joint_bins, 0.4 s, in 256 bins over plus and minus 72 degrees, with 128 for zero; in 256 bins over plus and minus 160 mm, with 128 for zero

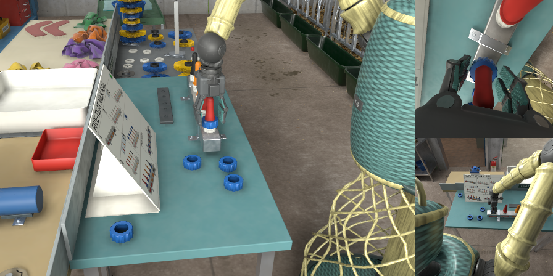R joints 141 17 22 122 -50 -36 128, 611 -139 110, -1 0 -100, -97 -24 0, 64. Torso joints 619. Base. Camera 639 1053 717, -1 -87 -50, -100 1 2

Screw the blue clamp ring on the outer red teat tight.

120 142 141 128 108 113 60 145 128 128 128 128
